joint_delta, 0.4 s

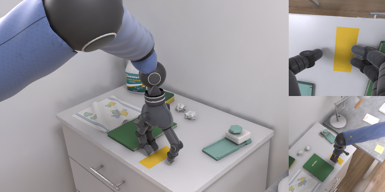R joints 7 119 -31 106 -63 20 56, 451 -819 25, -3 -2 -100, 71 71 -4, 60, tips 0 -42 169, 15 39 170, -15 41 172. Torso joints 545. Camera -427 -874 658, 89 9 -44, 6 -99 -9

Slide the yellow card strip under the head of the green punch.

R515501497511507507510492t500504493i500496491m500495491
